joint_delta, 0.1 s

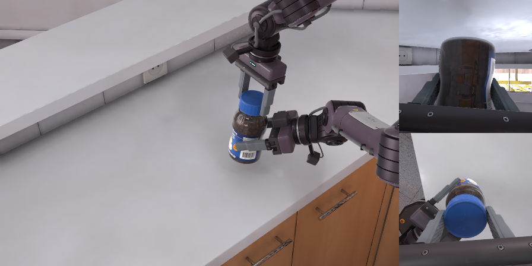R joints 124 6 -130 62 -65 43 -77, 636 -86 1118, 12 7 -99, 68 -73 4, 64. L joints 96 6 -118 88 -29 -61 139, 653 -81 1019, 94 -15 -31, 18 98 9, 73. Torso joints 754. Camera 613 961 1949, 11 -74 -66, -99 -11 -4

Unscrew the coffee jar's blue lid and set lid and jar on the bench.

R504499494501503507228490 L502501498502503500500491
